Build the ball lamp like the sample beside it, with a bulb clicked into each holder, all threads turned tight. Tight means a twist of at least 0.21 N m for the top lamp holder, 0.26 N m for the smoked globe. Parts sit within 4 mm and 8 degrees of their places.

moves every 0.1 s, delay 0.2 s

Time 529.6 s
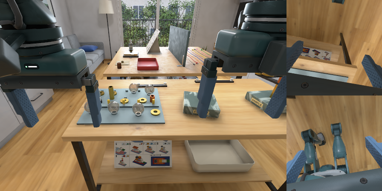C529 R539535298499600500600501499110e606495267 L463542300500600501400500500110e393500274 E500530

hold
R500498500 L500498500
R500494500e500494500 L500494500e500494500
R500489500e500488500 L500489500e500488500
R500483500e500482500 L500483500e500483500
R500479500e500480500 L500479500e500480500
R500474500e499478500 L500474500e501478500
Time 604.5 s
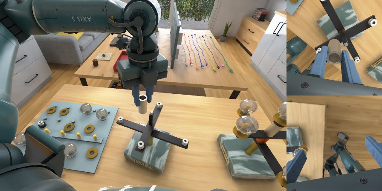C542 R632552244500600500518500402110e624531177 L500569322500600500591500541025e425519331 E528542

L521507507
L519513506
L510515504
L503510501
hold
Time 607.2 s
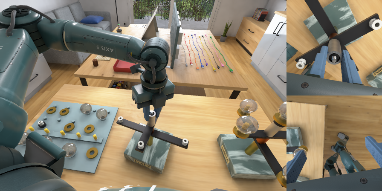C542 R632552244500600500517500402110e624531177 L507589324500600500591500541025e432526335 E528542

L500500500
L500498500
hold
hold
hold
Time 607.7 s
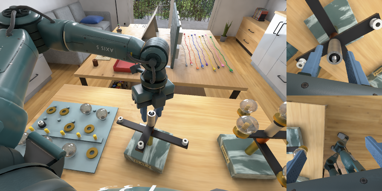C542 R632552244500600500517500402110e624531177 L507589324500600500591500541042e432526335 E528542

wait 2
L500490500500500500503
L499479501
L496472502500501500500
L488470503500502500500
L469475507500504500500
L450483511500506500500
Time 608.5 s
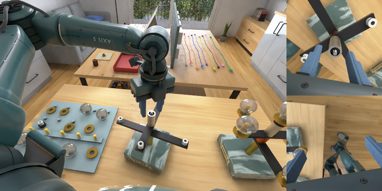C542 R632552244500600500517500402110e624531177 L506581324500600500591500540045e431523334 E528542

L441492512500507500500
L439499513500507500500
L440506513500506500500
L441512512500506501500
L442518512500507501500
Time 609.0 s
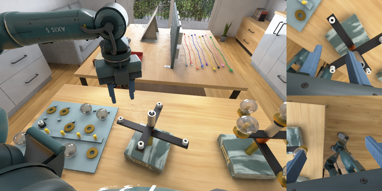C542 R632552244500600500518500402110e624531177 L481573330501600500595499531045e406527322 E528542

L443522513500507500500
L445526513501507500500
L446529512501507501500
L447531512500506501500e482515461
L448532512500506500500
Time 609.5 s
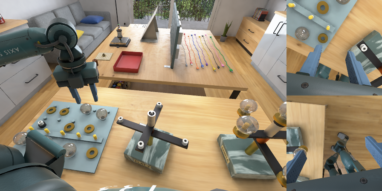C542 R632552244500600500517500402110e624531177 L449583337501600500598499519045e384538299 E528542

L449532512501507500500
L448532511501507501500
L447531512501507501500
L446530512500507500500e496503484
L446528512500507500500e498504490
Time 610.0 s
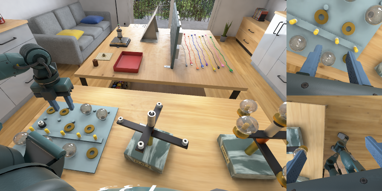C542 R632552244500600500518500402110e624531177 L420601343500600500600500507045e377544282 E528542

L446527513501506500500e499502495
L447526513501506501500e500499500
L449523512500506501500e501499505
L458518510500505500500e502499508
L468513508500504500500e502499507
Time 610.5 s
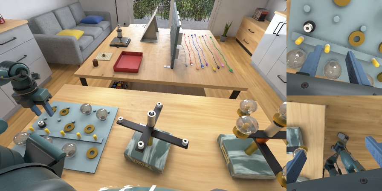C542 R632552244500600500517500402110e624531177 L391616350500600500600500495045e376545278 E528542

L483506505e502501506
L495502501501501501500e500501500
hold
hold
L500510501
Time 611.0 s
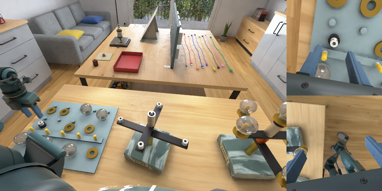C542 R632552244500600500518500402110e624531177 L377622353500600500599500489045e377545281 E528542

L500521500
L500529500
L500531499
L500528500e506493520
L499521500e506492518
